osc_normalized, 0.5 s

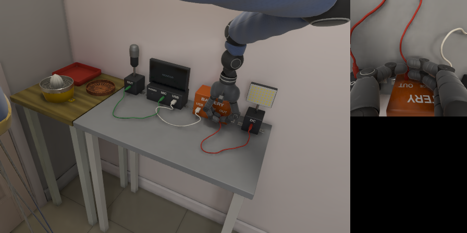R 845 -203 837, 1 1 -100, -29 96 1, 0, tips 0 -14 159, 15 5 160, -15 9 160. Base. Camera 79 -598 1415, 64 52 -57, 67 -74 8

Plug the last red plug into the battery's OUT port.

[0.000, 0.000, 0.000, 0.000, 0.000, 0.000, 0.33, 0.000, -0.221, 0.087, 0.000, 0.247, 0.082, 0.000, 0.220, 0.078, 0.000, 0.000, 0.000]
